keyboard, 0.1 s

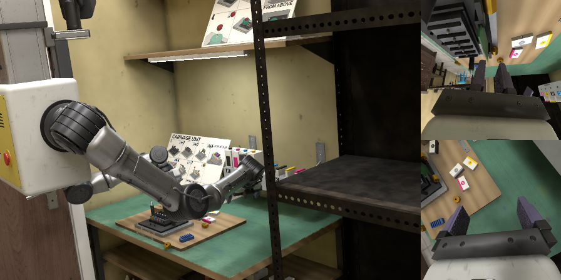R 56 544 1671, -20 71 68, 96 -1 28, 94. L -194 564 1781, 29 89 -35, 90 -12 42, 22. Base. Camera 678, -2 20 98, 99 10 0

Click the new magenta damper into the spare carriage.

L> d8 s1 i4 e9 l2 z19
